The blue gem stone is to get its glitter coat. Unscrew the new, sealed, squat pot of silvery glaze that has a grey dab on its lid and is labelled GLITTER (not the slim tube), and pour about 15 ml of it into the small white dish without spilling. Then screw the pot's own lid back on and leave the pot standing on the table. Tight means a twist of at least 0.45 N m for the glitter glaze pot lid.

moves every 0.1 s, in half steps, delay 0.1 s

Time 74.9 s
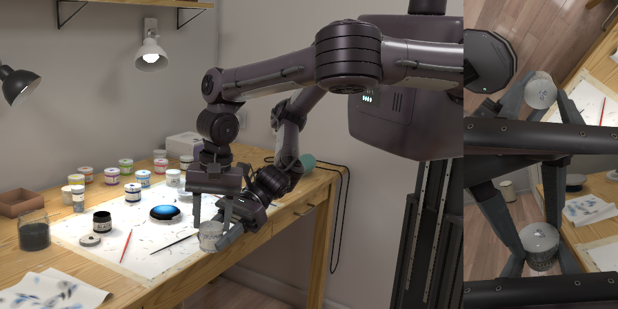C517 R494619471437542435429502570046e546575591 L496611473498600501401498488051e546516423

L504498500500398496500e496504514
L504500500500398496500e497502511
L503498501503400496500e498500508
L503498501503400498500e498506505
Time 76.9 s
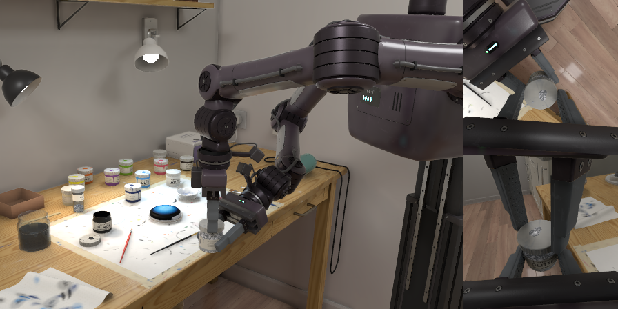C517 R494619471436541435429500570046e546575591 L496610473500600500508500400051e546517424

L503468501
L503452498e505456502
L503442498e508444502
R504498500 L504446500e506460503
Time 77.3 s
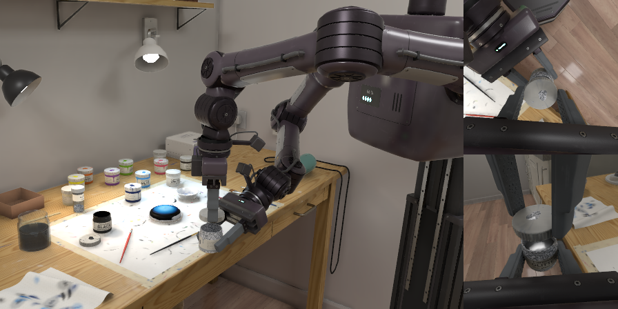C517 R494619471436541435429500570046e546575591 L496600473500600500508500400051e547509424

L504462500500500500500e505472504
L503480498
hold
hold
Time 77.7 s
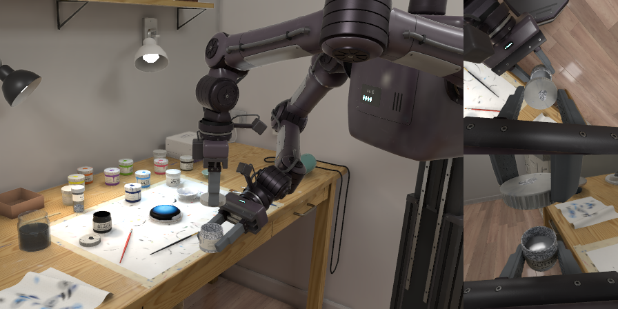C517 R494619471436541435429500570046e546575591 L496595473500600500508500400051e548505424

R501498513500502500500
R497500531500504500500
R494502551500506500500
R491504569502510499500
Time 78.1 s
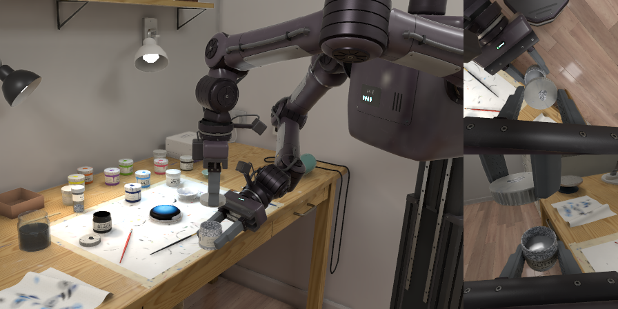C517 R493620477434541437431500572046e546571595 L496595473500600500508500400051e548505424

R486506586501514497500
R484506598501514497500
R484506606502514499500
R485506607502516499500
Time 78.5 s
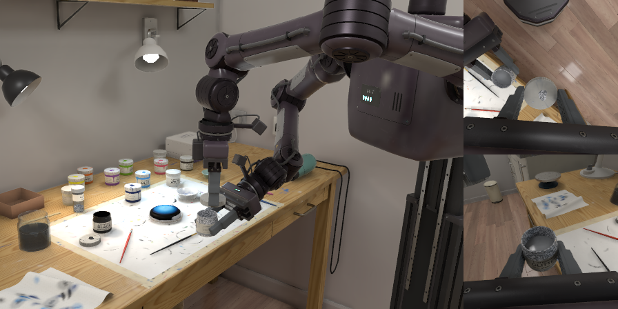C517 R489621499429543444438501579046e545557605 L496595473500600500508500400051e548505424

R485506607502516499500
R485506607503516498500
R485508607503516496500 L502498499
R485508607501516497500
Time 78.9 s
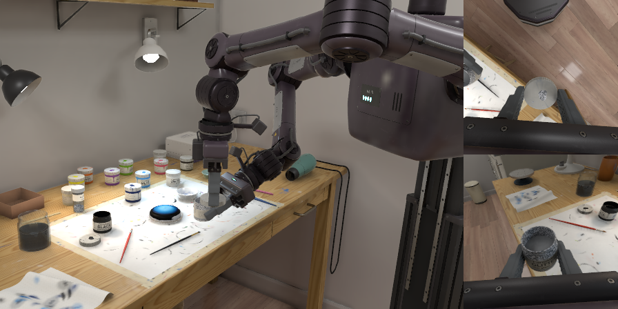C517 R485623523424546453448501585046e542541610 L496595473500600500508500400051e548505424

R485508607503516498500
R485508607503514496500
R486506606503514496500
R486508609504514495500
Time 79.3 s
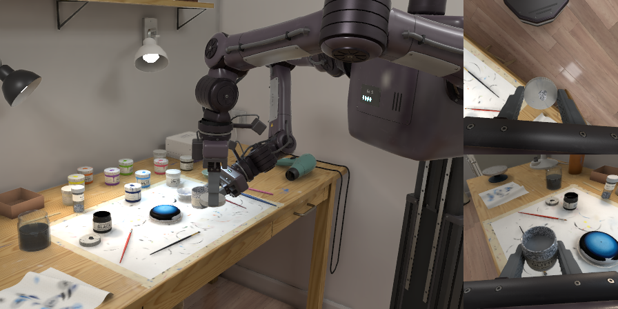C517 R482625547421548462457501590046e537527611 L496595473500600500508500400051e548505424

R486508609505514493500
R486508606506514490500
R489510607507514487500
R490512609506512483500
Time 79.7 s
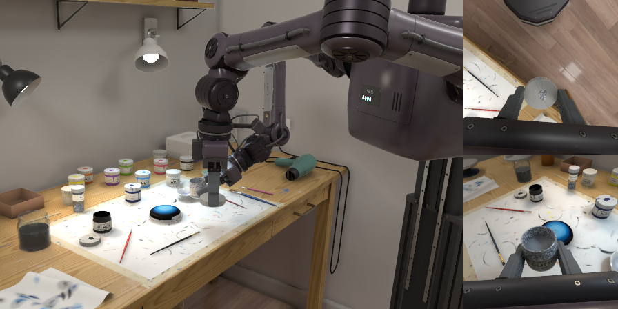C517 R478627571422556472467500594046e533516608 L496595473500600500508500400051e548505424

R492514608507510480500
R493514602509508475500
R496516594510506469500
R499514581511504466500
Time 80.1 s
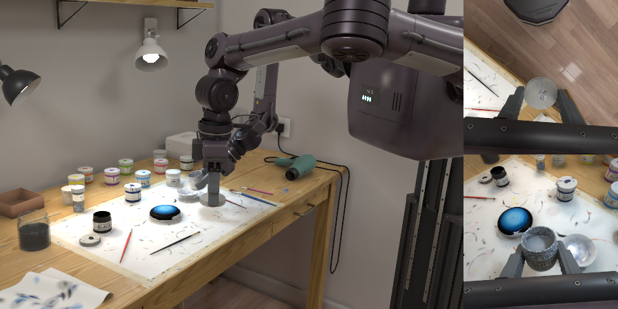C517 R476631594433571480473500596046e529507604 L496595473500600500508500400051e548505424

R502512565510502469500
R502508552509500475500
R503506537505500481500
R505502525504500486500
